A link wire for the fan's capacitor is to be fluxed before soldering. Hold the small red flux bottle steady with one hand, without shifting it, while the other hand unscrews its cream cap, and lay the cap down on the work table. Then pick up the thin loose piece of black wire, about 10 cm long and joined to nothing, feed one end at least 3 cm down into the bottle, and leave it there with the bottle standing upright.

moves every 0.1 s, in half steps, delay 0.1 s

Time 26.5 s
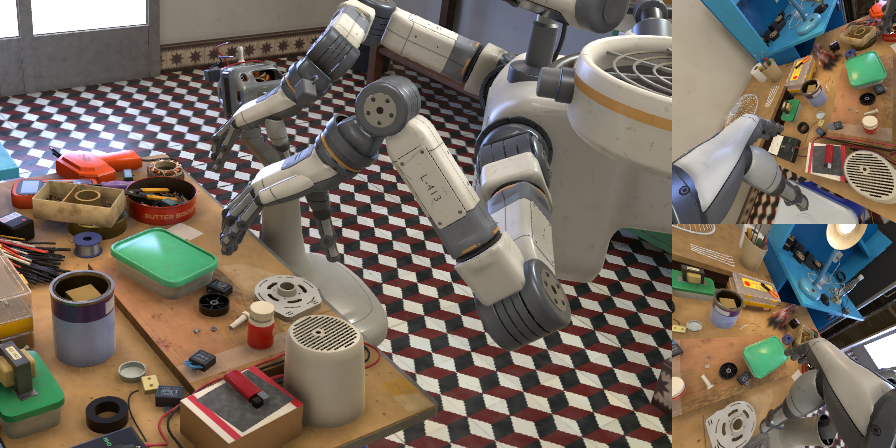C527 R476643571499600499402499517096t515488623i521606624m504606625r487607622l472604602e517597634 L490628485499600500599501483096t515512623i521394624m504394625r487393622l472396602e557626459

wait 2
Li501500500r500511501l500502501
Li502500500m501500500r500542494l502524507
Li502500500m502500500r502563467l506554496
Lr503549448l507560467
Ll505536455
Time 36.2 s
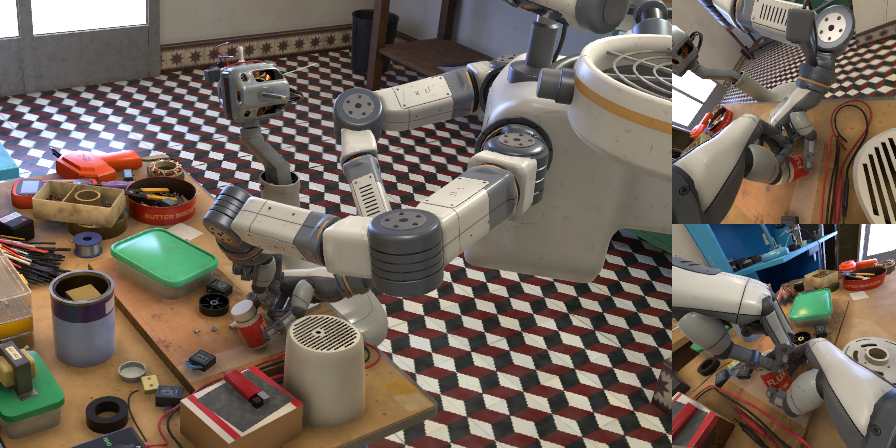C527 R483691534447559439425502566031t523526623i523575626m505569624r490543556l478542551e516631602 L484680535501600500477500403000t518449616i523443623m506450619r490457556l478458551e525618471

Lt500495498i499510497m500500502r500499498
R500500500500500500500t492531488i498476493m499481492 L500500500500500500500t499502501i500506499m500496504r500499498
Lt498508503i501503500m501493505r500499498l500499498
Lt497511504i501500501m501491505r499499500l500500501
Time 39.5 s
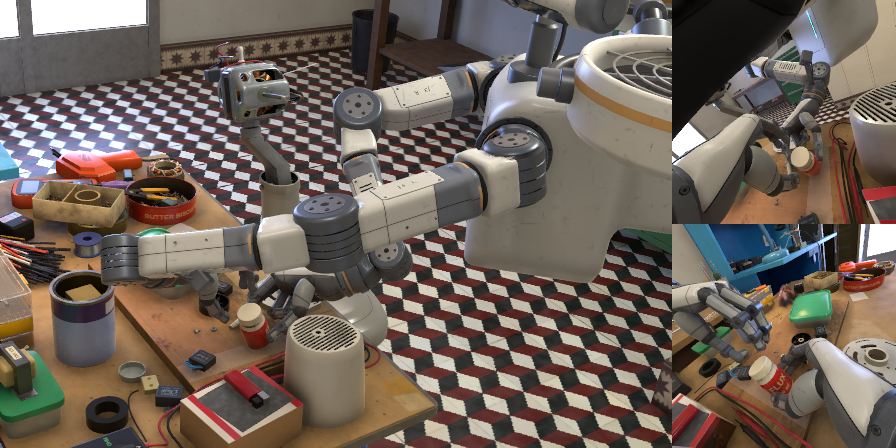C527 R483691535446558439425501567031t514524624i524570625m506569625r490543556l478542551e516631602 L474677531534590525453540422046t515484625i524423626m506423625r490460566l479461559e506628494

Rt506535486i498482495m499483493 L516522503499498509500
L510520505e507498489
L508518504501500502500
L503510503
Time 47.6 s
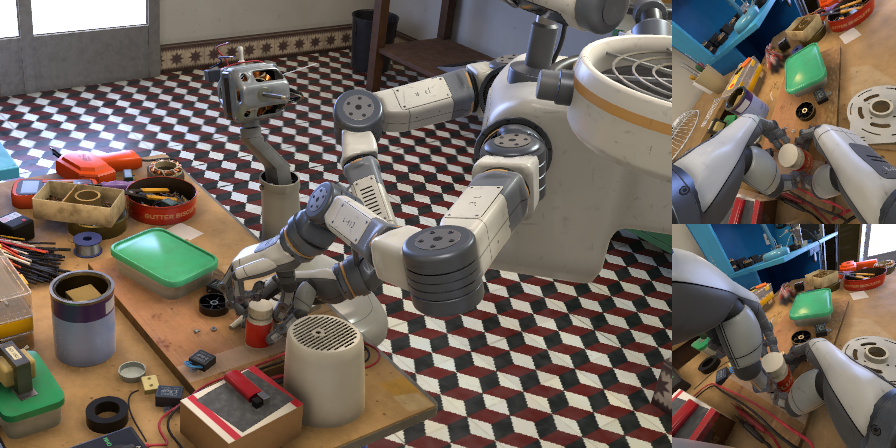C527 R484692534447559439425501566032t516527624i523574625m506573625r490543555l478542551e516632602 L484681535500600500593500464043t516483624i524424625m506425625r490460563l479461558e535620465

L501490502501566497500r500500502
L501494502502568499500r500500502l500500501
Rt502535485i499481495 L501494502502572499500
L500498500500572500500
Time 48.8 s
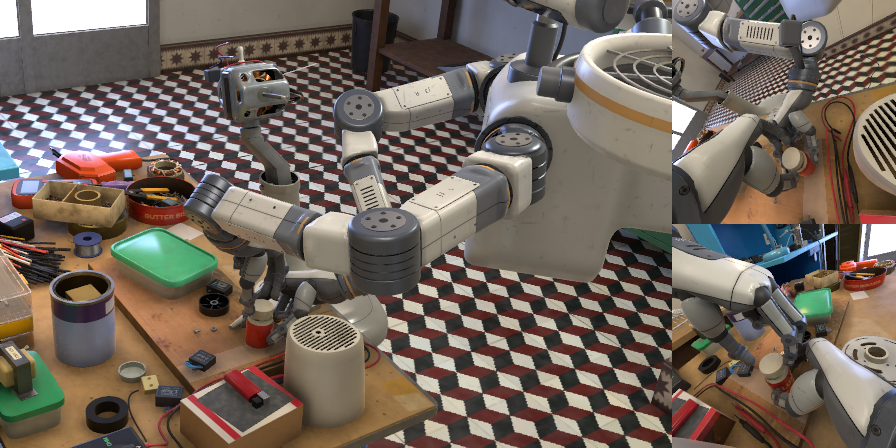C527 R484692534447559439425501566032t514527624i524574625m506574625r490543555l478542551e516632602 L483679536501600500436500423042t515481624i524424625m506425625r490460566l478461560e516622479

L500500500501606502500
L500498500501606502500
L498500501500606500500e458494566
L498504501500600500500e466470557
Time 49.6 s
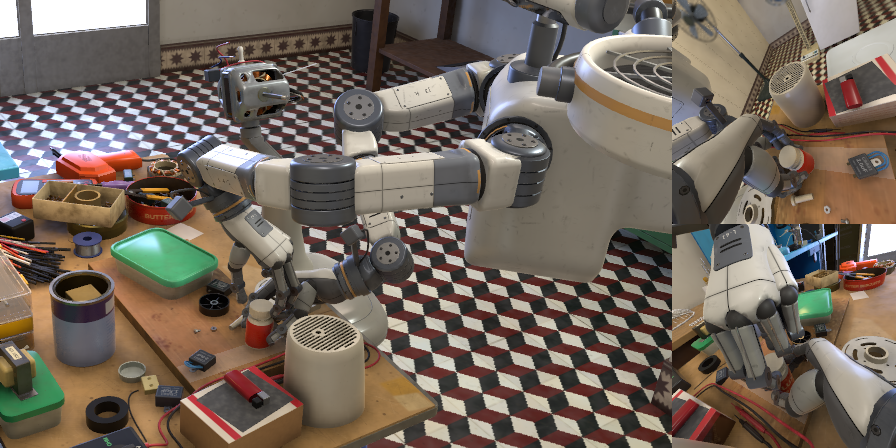C527 R484692534447559439425501566032t514527624i524574625m506574625r490543555l478542551e516632602 L483681536500600500413500549042t515481624i524424625m506425625r490460566l478461560e501615502

L500510500500518500500
hold
L500500500
hold
Rt504535485 Lt500496500i500504500m500504500
L502500499
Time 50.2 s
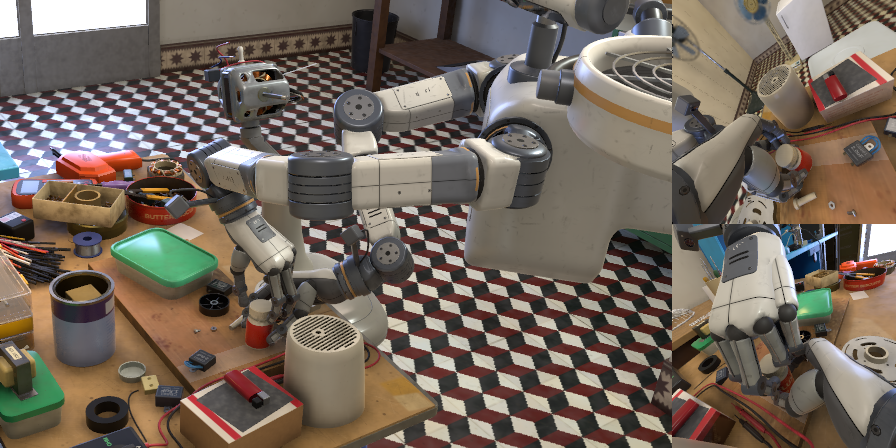C527 R484692534447559439425501566032t514527624i524574625m506574625r490543555l478542551e516632602 L483683536500600500417500556042t515481624i524424625m506425625r490460566l478461560e501615503

Li500504500m500504500
Lt500497500i500504500m500504500
L500500500i500504500m500504500
Lt500497500i500499500m500499500
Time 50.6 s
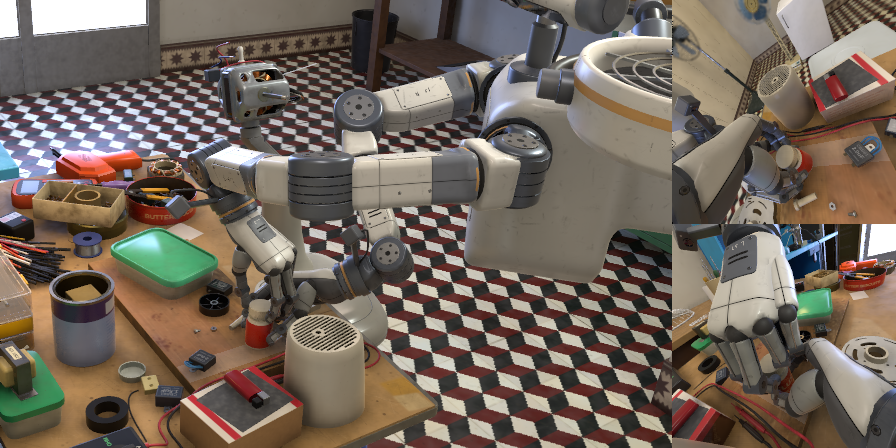C527 R484692534447559439425501566032t515527624i524574625m506574625r490543555l478542551e516632602 L483683536500600500417500556032t515477624i524430625m506430625r490460566l478461560e501615502

L500500500500490500500t500500501
L500500500500472500500t501489498i499507499m500506498r500500499l501500499
L500500500500450500500t502475492i498515497m500514496r500500497l501500497
L500498500500428500500t504463484i498520494m500520492
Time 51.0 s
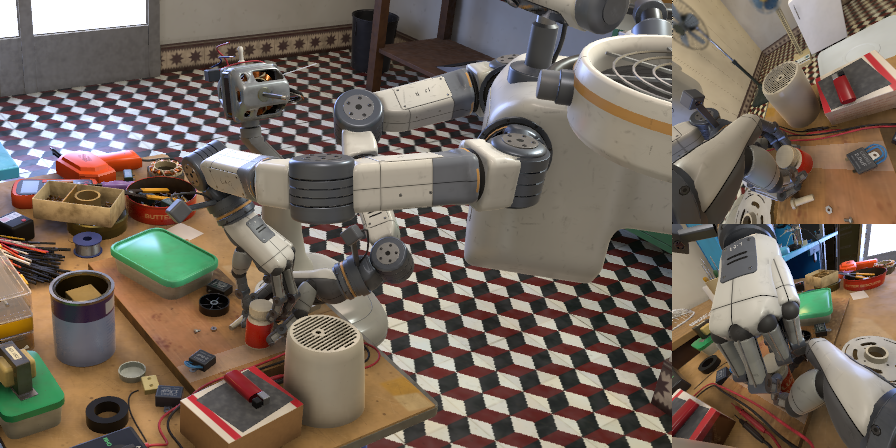C527 R484692534447559439425501566032t515527624i524574625m506574625r490543555l478542551e516632602 L483683535500600499410500543029t515475624i524431625m506430625r490460565l479461559e501616502

L500498500500412500500r500500497l501500497e515502463
L500498500500406500500t505465485i497520494m499521492r500500497l501500497
L500498500500406500500
L500498500500406500500t506465485r500500497l500500498
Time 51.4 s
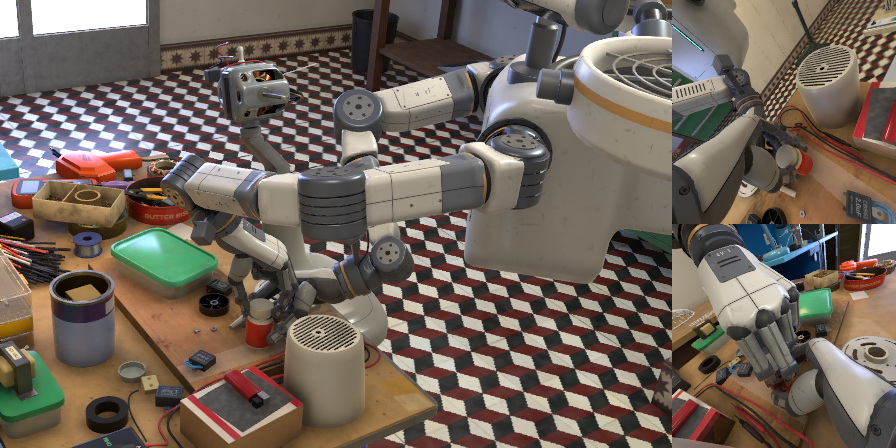C527 R484692534447559439425501566032t515527624i524574625m506574625r490543555l478542551e516632602 L483682535500600499404500471027t514473624i524431625m506431625r490460561l479461555e506617491

L500498500500406500500e543494438
L500498500500406500500r500499497l500499498
L500498500500406500500
L500500500500404500500
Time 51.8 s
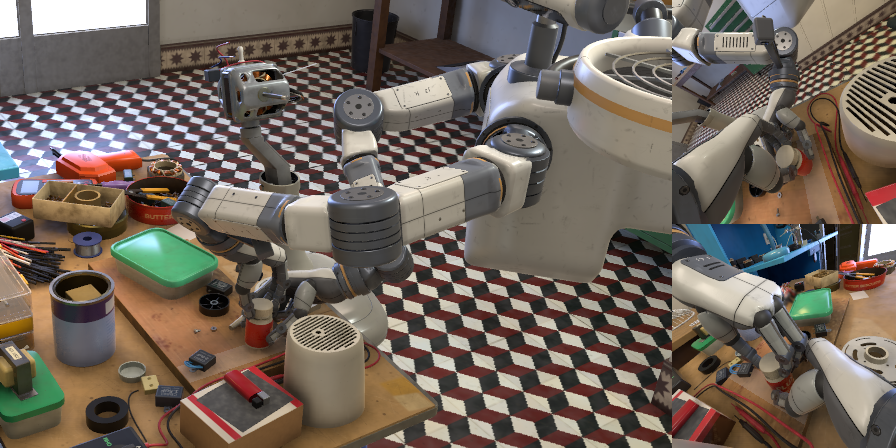C527 R484692534447559439425502566032t515527624i524574625m506574625r490543555l478542551e516631602 L483682535500600499446500416027t515473624i524432625m506432625r490459558l479460552e517617478

L500500500500404500500m500519492r499499499l500499499
L500500500500404500500e562490452
L498500501500410500500
L498500501500420500500r500499499l500499499
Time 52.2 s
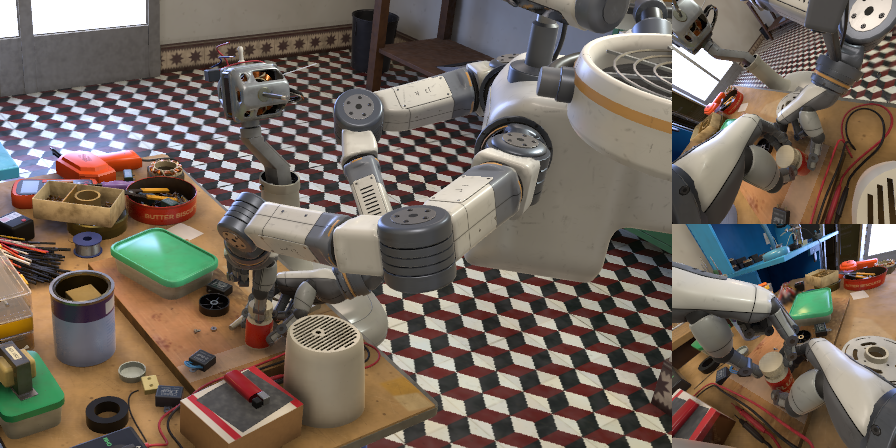C527 R484692534447559439425502566032t515527624i524574625m506574625r490543555l478542551e516631602 L483682535500600500513500401027t515473624i523432625m506432625r490459557l478459552e531615467

L498502501498428501500
L497502499497432499500
L499500498499434498500
L499502498500434500500
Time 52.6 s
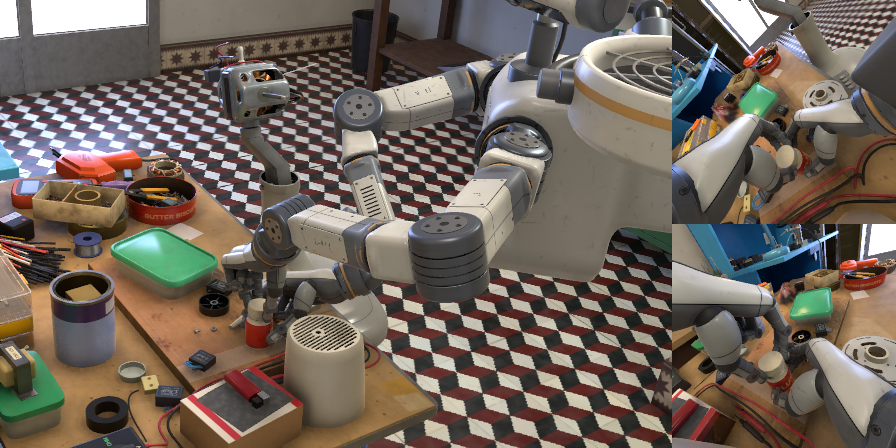C527 R484692534448559439425502566032t515527624i524574625m506574625r490543555l478542551e516631602 L483681536501600500555499416027t515474624i523432625m506432625r490458556l478458551e536615464

L497502499498434501500
Re499500498 L497500497498428501500e493520504
L497500497499426503500
L497500497499438503500
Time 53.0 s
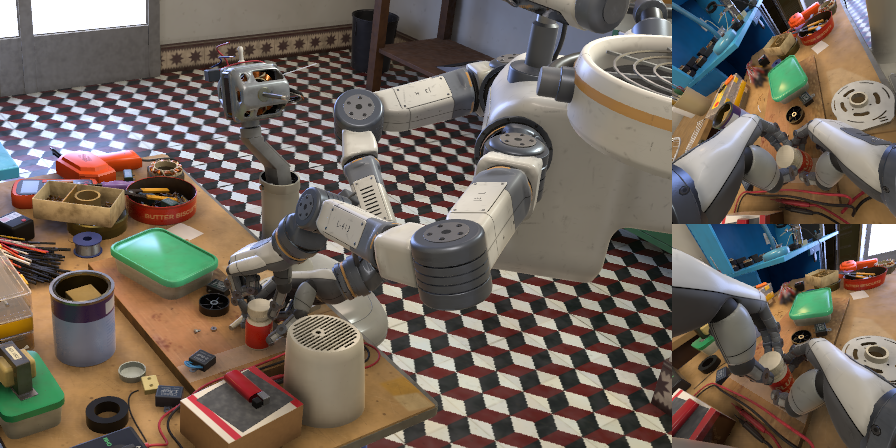C527 R484692534447559439425502566032t515527624i524574625m506574625r490543555l478542551e516631601 L484681536501600500588499453027t516474624i523432625m506432625r490458556l478458551e537617464

L496496499501454502500
L498488501500474500500
L500474500
L500458500
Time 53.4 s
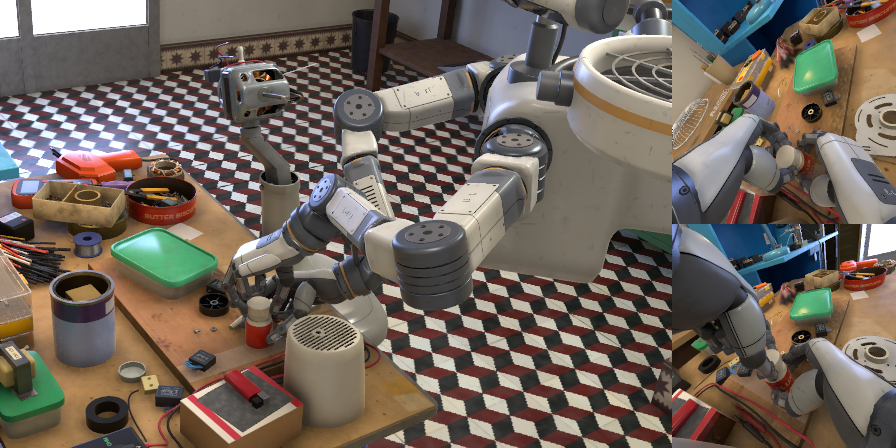C527 R484692534447559439425501566032t515527624i524574625m506574625r490543555l478542551e516631601 L483679536500600500598500480027t516474624i523432625m506432625r490458556l478458551e532619466

L500450500
L501454502
L501464502t503464484r500499500
L500482500
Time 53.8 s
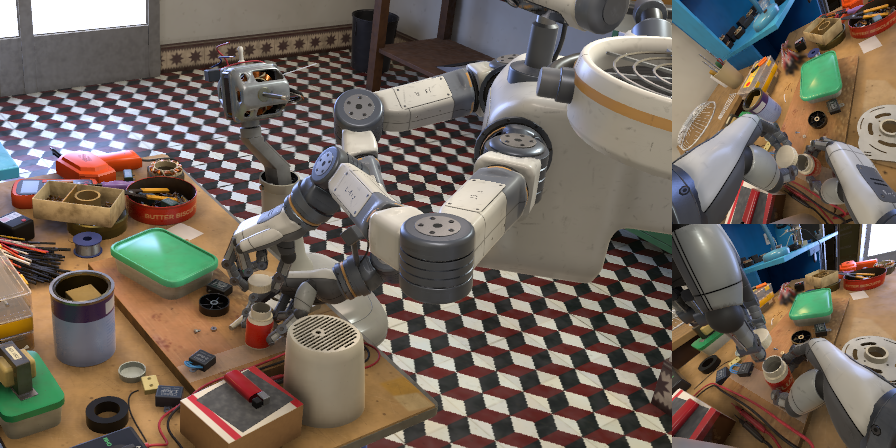C527 R484692534447559439425501566032t515527624i524574625m506574625r490543555l478542551e516631601 L483670536500600500598500480027t516474624i523432625m506432625r490458556l478458551e533617466

L502494499
hold
hold
Rt503527490i498485496m500486495 L489500518500506500500
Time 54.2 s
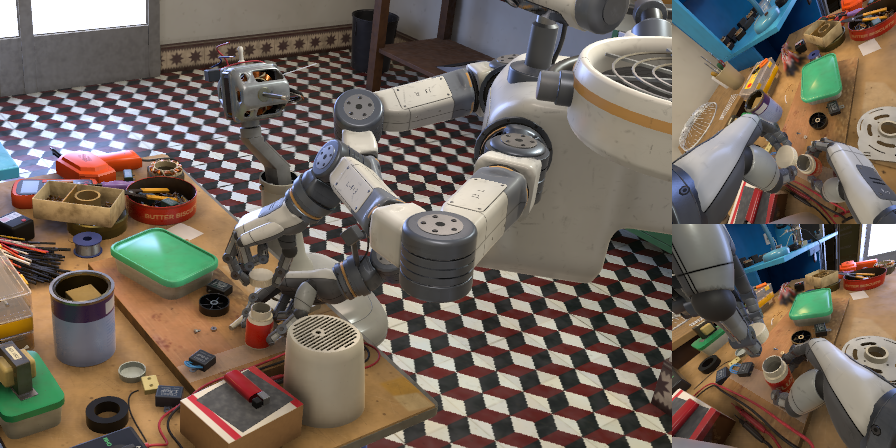C527 R484692534447559439425501566032t515527624i524574625m506574625r490543555l478542551e516631601 L484668536500600500598500480027t515474624i523432625m506432625r490457556l478458551e533616466

Rt501510498i499495499m500495499 L476500542500512500500
Rt500499500i500501500m500501500 L463500567502518499500
R501498502t500497500i500503500m500503500 L456500586502524499500
R510490511t500496499i500505500m500505500e497500516 L457510602500528500500
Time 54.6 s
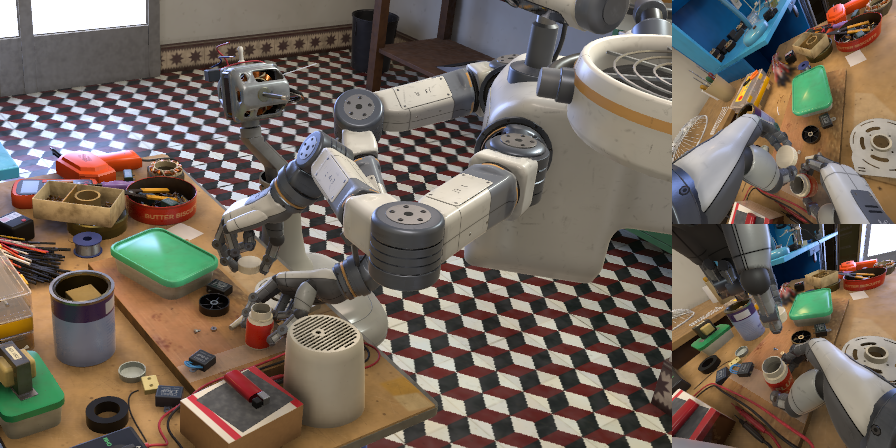C527 R484692534447559439425501566036t515524624i524575625m506575625r490543555l478542551e516631601 L478668546501600500595500470027t515474624i523432625m506432625r490457556l478458551e525616471

R518478524t500484500i500513500m500514500r500498504l500499504 L462522615500532500500
R528468533t500486500i500509500m500509500l500499503 L477538617500532500500
R533464538502500499500t500491500i500502500m500502500r500498507l501498506e490484535 L492552612501530502500
R542476539511494496500t500498500r500500504l501499503e493496538 L501562613501530502500
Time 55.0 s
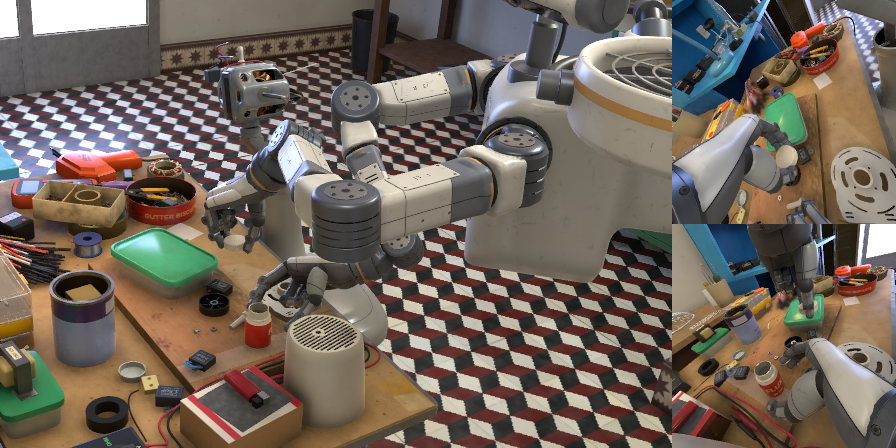C527 R489686539447559439425501566060t515511624i524586625m506586625r490541559l478541554e515629606 L472674571501600500586499448027t515474624i523432625m506432625r490457556l478458551e509619488

R545494534521488493500r500500504l500500503e497506535 L505562606501528502500
R540504525521486493500l500500502e500510525 L507560592503524501500
R526506517515490495500r500500502e501510516 L504556572503520501500
R513504508r500500502l501500501e502510508 L503556543500512500500
